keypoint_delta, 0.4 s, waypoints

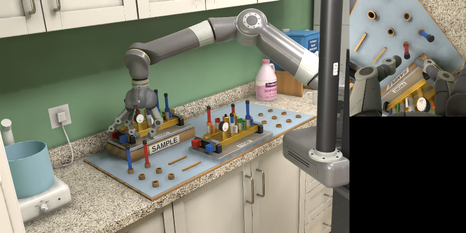R -156 472 1272, -5 100 1, -99 -5 16, 27, tips 0 -26 176, 30 125 157, 0 24 178, -30 125 157. Camera 1502, -3 31 95, 100 9 0

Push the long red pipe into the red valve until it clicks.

R500525499495499501504500500t500500500i500500500m500500500r500501500
